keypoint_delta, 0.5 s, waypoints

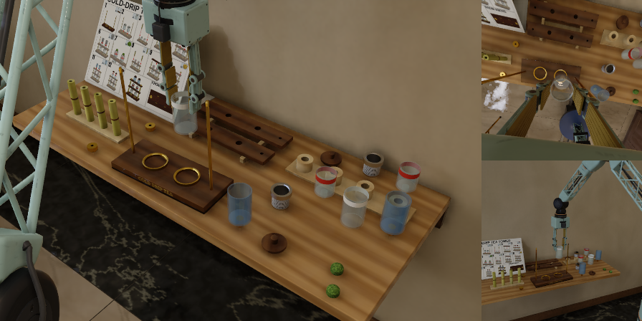R -137 687 1088, 0 100 -1, 82 -1 -57, 56. Base. Camera 957, 0 63 78, 100 0 0

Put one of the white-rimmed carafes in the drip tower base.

R494616497507499498492500508 B500500500
